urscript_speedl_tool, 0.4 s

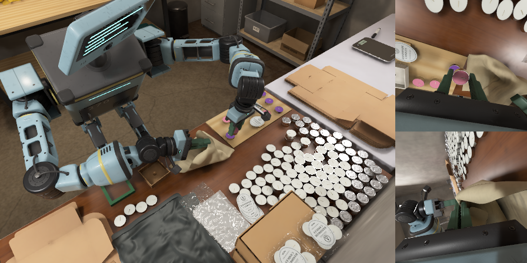R 19 683 536, 92 25 31, -24 97 -8, 3. L 131 703 615, -14 99 2, -72 -8 -69, 36. Base. Camera 789, -1 76 65, 100 2 0

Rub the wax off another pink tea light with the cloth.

speedl(in_tool([0.000, 0.000, 0.000, 0.00, 0.00, 0.00]), a=5) # right
rq_move(246) # right
speedl(in_tool([0.026, 0.116, -0.021, -0.20, -0.05, -1.62]), a=5) # left
rq_move(182) # left
set_base([0.000, 0.000, 0.000])
